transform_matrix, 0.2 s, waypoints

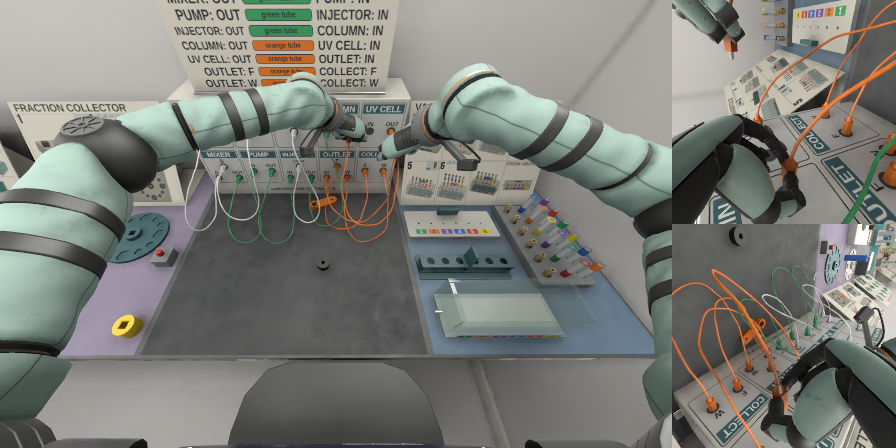R 553 -132 1098, 71 -21 -67, 0 95 -30, 4, tips 15 27 91, 15 48 92, 6 38 53. L 658 -35 1074, 70 3 -71, 0 100 4, 3, tips 14 -27 91, 18 -48 92, 6 -38 53. Base. Head 0 46. Camera 125 -1 1391, 62 0 -78, 0 -100 0
right matrix: -0.705 -0.003 0.710 0.553 -0.213 0.955 -0.208 -0.132 -0.677 -0.298 -0.673 1.098; gripper: 0.004; thumb: 0.015 0.027 0.091; index: 0.015 0.048 0.092; middle: 0.006 0.038 0.053
left matrix: -0.711 -0.001 0.703 0.658 0.030 0.999 0.032 -0.035 -0.703 0.043 -0.710 1.074; gripper: 0.003; thumb: 0.014 -0.027 0.091; index: 0.018 -0.048 0.092; middle: 0.006 -0.038 0.053
base: 0.000 0.000 0.000
head: 0.001 0.802

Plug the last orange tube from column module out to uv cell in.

right matrix: -0.705 -0.003 0.710 0.553 -0.213 0.955 -0.208 -0.131 -0.677 -0.298 -0.673 1.098; gripper: 0.000; thumb: 0.016 0.035 0.087; index: 0.016 0.041 0.089
left matrix: -0.707 -0.002 0.707 0.660 0.028 0.999 0.032 -0.035 -0.706 0.043 -0.707 1.074; gripper: 0.000; thumb: 0.015 -0.036 0.086; index: 0.017 -0.039 0.087; middle: 0.006 -0.038 0.052
